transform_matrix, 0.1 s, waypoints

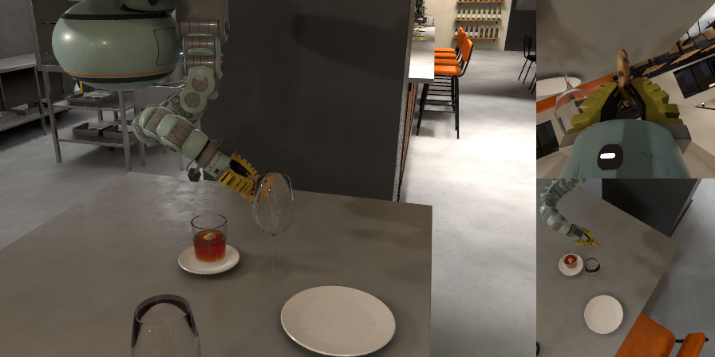R 435 -213 152, 76 25 -60, -11 96 25, 9. Camera 796 -1224 565, -28 89 -35, 96 30 0
matrix: -0.635 -0.114 0.764 0.435 0.123 0.961 0.246 -0.213 -0.763 0.250 -0.596 0.152; gripper: 0.009

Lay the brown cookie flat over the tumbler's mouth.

matrix: -0.611 -0.060 0.789 0.429 0.210 0.949 0.235 -0.219 -0.763 0.309 -0.568 0.152; gripper: 0.008
